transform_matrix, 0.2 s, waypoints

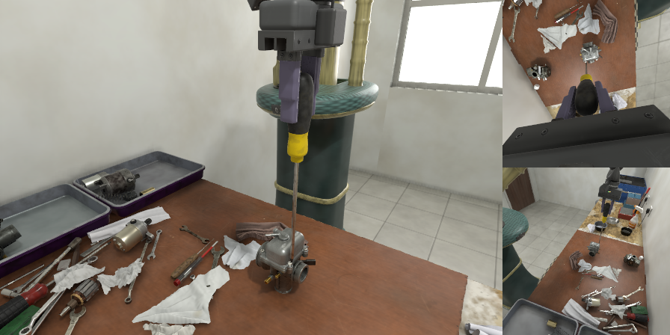R 586 311 347, 0 -3 -100, -100 3 0, 33. Camera 924 500 437, -71 -57 -41, -61 79 -3
matrix: -0.032 -0.999 -0.003 0.586 -0.999 0.032 -0.026 0.311 0.026 0.002 -1.000 0.347; gripper: 0.033

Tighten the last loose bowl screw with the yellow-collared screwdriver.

matrix: -0.591 -0.806 -0.001 0.586 -0.806 0.591 -0.017 0.310 0.014 -0.010 -1.000 0.347; gripper: 0.023
